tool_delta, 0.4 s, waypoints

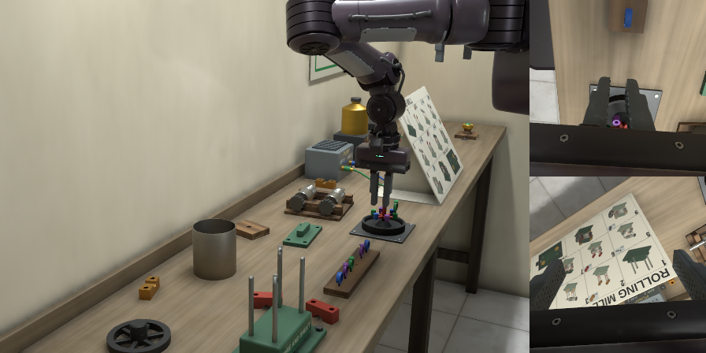R 498 154 1649, 0 100 0, -79 0 -62, 110. L 258 436 1295, 0 100 1, -90 0 44, 15. Base. Camera 554, 0 28 96, 100 -1 0

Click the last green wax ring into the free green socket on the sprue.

R500500500 L645506513500501499500 B500500500
